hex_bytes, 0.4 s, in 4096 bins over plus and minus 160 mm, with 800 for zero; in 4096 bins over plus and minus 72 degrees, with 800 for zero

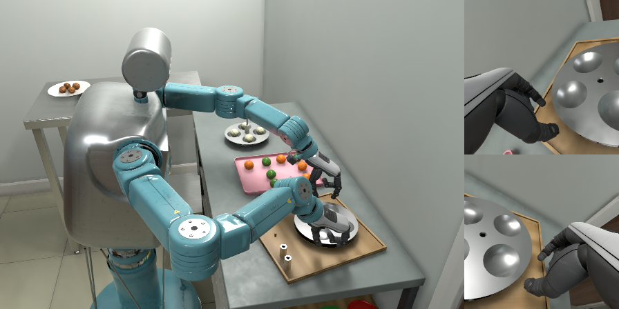R 238 743 734, 3 99 12, 99 -1 -11, 22, tips 15 21 124, 15 73 125, 6 43 74. L 266 743 935, 0 99 -12, -99 2 15, 22, tips 15 -21 124, 15 -73 126, 6 -44 74. Base. Camera 793, -1 54 84, 100 2 0

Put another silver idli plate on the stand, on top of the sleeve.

8848048A6800800800C608008008008008008008008008008888048A4800800800C54800800800800800800800800800800800800
